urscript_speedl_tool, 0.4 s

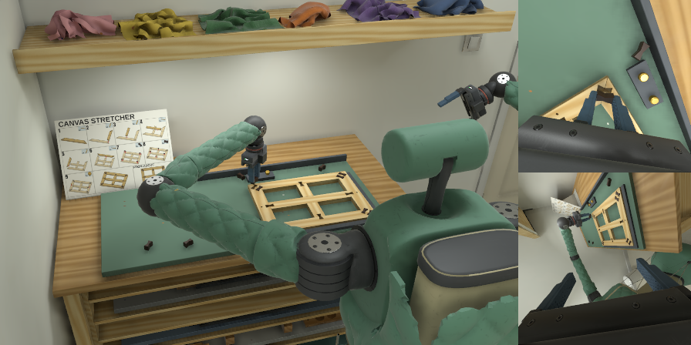R 652 807 1592, -84 50 -19, 51 86 3, 110. L -13 1078 1624, 0 100 0, 50 0 87, 29. Base. Camera 1168, 0 55 84, 100 0 0

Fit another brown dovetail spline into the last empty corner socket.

speedl(in_tool([0.000, 0.000, 0.000, 0.00, 0.00, 0.00]), a=5) # right
rq_move(0) # right
speedl(in_tool([0.003, 0.000, 0.042, -0.02, 0.01, 0.02]), a=5) # left
rq_move(214) # left
set_base([0.000, 0.000, 0.000])
